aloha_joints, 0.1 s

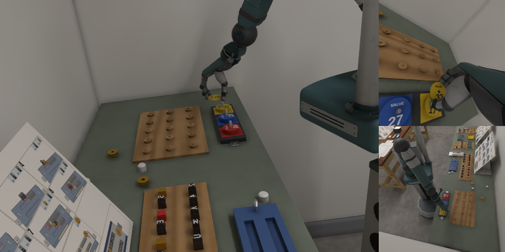R joints -31 26 126 -9 0, 474 270 72, 0 0 -100, 86 52 0, 43, tips 15 17 125, 21 75 126, 4 75 126. Torso joints 683. Base. Camera -568 743 508, 85 -30 -42, -38 -92 -11
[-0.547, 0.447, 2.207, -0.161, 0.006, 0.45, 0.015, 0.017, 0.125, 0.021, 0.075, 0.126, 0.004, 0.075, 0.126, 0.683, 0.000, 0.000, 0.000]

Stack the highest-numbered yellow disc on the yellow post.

[-0.511, 0.442, 2.255, -0.203, 0.005, 0.30, 0.015, 0.027, 0.123, 0.021, 0.068, 0.124, 0.004, 0.071, 0.125, 0.683, 0.000, 0.000, 0.000]
